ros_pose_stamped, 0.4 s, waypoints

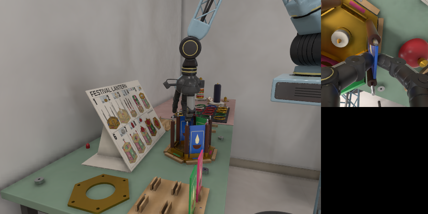R 474 268 133, 7 -8 -99, 69 -72 11, 2, tips 0 -13 175, 30 95 176, 0 12 178, -30 95 176. Camera 88 1027 357, 55 -81 -21, -82 -57 0
pose: {position: {x: 0.4740, y: 0.2683, z: 0.1330}, orientation: {x: 0.926, y: 0.374, z: 0.015, w: 0.051}}
gripper: {position: 0.0020}
thumb: {thumb_x: 0.0000, thumb_y: -0.0131, thumb_z: 0.1754}
index: {index_x: 0.0303, index_y: 0.0945, index_z: 0.1763}
middle: {middle_x: 0.0000, middle_y: 0.0122, middle_z: 0.1777}
ring: {ring_x: -0.0303, ring_y: 0.0945, ring_z: 0.1765}

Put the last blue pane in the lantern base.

pose: {position: {x: 0.4586, y: 0.2922, z: 0.1730}, orientation: {x: 0.911, y: 0.410, z: 0.017, w: 0.051}}
gripper: {position: 0.0232}
thumb: {thumb_x: 0.0000, thumb_y: -0.0253, thumb_z: 0.1755}
index: {index_x: 0.0303, index_y: 0.1121, index_z: 0.1668}
middle: {middle_x: 0.0000, middle_y: 0.0232, middle_z: 0.1777}
ring: {ring_x: -0.0303, ring_y: 0.1126, ring_z: 0.1669}
